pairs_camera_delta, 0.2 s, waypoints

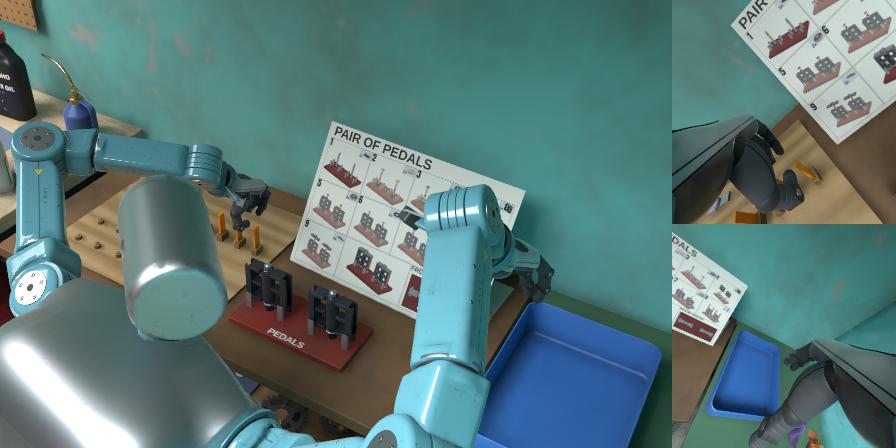R 213 107 1030, -1 80 61, 83 -33 45, 96, tips 15 -12 123, 21 106 124, 4 106 125. L -171 -4 1620, 1 78 63, -52 54 -66, 16, tips 17 -25 107, 17 -69 108, 6 -43 74. Base. Camera 1067, 1 -80 -60

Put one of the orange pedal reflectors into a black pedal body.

R: position x=+0 y=+0 z=+0 thumb thumb_x=+0 thumb_y=+0 thumb_z=+0 | L: position x=+4 y=+11 z=+9 rotation rx=+0.0 ry=+0.3 rz=+0.3 thumb thumb_x=+0 thumb_y=+0 thumb_z=+0 index index_x=+0 index_y=-1 index_z=+0 middle middle_x=+0 middle_y=+0 middle_z=+0
